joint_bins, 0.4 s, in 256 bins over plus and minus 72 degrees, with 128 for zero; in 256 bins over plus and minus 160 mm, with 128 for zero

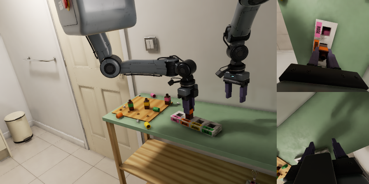R joints 77 16 -118 66 -56 1 144, 527 -145 125, 0 0 -100, 0 -100 0, 60. L joints 6 -3 -33 81 -36 -88 -10, 366 -13 74, 0 0 -100, 98 17 0, 27. Torso joints 657. Base. Camera -231 -683 538, 42 83 -36, 86 -50 -14

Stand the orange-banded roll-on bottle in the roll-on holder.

128 128 128 128 128 128 128 163 132 130 123 120 124 135 136 0 128 128 128 128
